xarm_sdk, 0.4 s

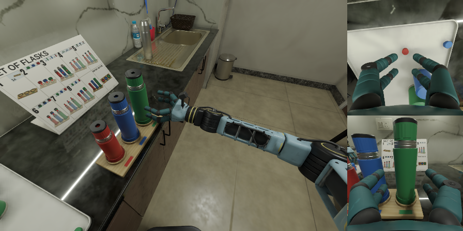R 538 60 995, 42 91 0, 91 -42 0, 82, tips 19 -49 131, 19 49 131, -19 48 131, -19 -49 131. L 256 706 922, 0 0 -100, 87 -50 0, 30, tips 19 23 131, 19 -23 131, -19 -23 131, -19 23 131. Base. Camera 132 0 1367, 68 -2 -74, -3 -100 0
right.set_servo_cartesian([538.2, 60.1, 995.0, -17.1, -89.9, -97.8])
right.set_gripper_position(624)
right.move_thumb(18.7, -49.2, 130.7)
right.move_index(18.6, 48.9, 131.2)
right.move_middle(-18.6, 48.5, 131.2)
right.move_ring(-18.6, -48.6, 131.4)
left.set_servo_cartesian([255.6, 706.2, 922.5, 180.0, 0.1, 60.3])
left.set_gripper_position(225)
left.move_thumb(18.7, 23.2, 131.4)
left.move_index(18.6, -22.6, 131.4)
left.move_middle(-18.6, -23.1, 131.3)
left.move_ring(-18.6, 22.8, 131.1)
base.move(0.0, 0.0, 0.0)

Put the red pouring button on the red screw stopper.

right.set_servo_cartesian([538.0, 60.0, 995.0, -16.9, -89.9, -98.0])
right.set_gripper_position(623)
right.move_thumb(18.7, -49.0, 130.8)
right.move_index(18.6, 49.8, 131.0)
right.move_middle(-18.6, 48.6, 131.2)
right.move_ring(-18.6, -48.9, 131.3)
left.set_servo_cartesian([255.4, 706.2, 922.7, 180.0, 0.1, 60.3])
left.set_gripper_position(838)
left.move_thumb(18.8, 65.8, 131.2)
left.move_index(18.6, -66.4, 131.0)
left.move_middle(-18.6, -66.3, 130.9)
left.move_ring(-18.6, 65.5, 130.7)
